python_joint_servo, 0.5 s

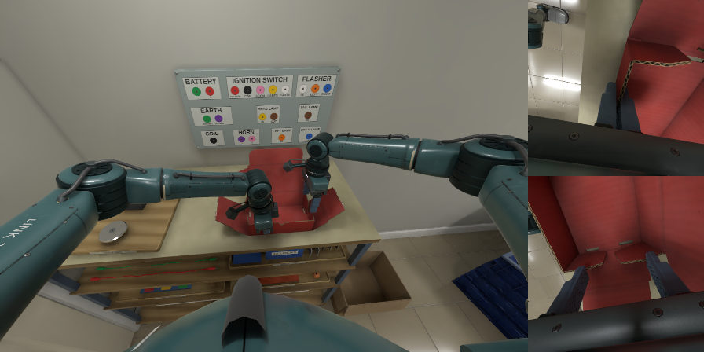R joints 86 35 -103 82 91 -77 -44, 512 -194 79, -6 0 -100, 100 1 -6, 74. L joints 79 10 -103 84 81 -67 -13, 437 -38 34, 2 -12 -99, 100 1 2, 3. Torso joints 477. Base. Camera 112 -6 553, 75 -6 -66, -7 -100 0
right.servo_j([1.496, 0.612, -1.797, 1.425, 1.588, -1.336, -0.771])
right.gripper.move(0.074)
left.servo_j([1.372, 0.172, -1.806, 1.471, 1.406, -1.165, -0.219])
left.gripper.move(0.003)
torso.move(0.477)
base.move(0.000, 0.000, 0.000)

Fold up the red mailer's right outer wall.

right.servo_j([1.484, 0.668, -1.819, 1.555, 1.498, -1.270, -0.676])
left.servo_j([1.367, 0.165, -1.805, 1.454, 1.422, -1.171, -0.239])
left.gripper.move(0.000)
